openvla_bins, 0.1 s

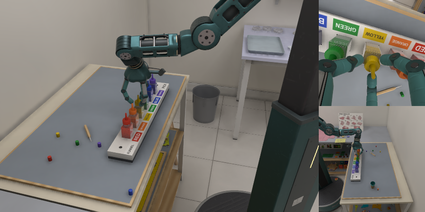R -84 -23 1134, -2 88 48, -48 41 -77, 34, tips 0 -25 153, 22 13 152, -22 13 152. Base. Camera 706, -1 -84 -54

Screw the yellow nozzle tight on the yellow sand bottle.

128 128 128 129 115 120 59 128 128 128 128 128 128 128 128 128 128 128 128
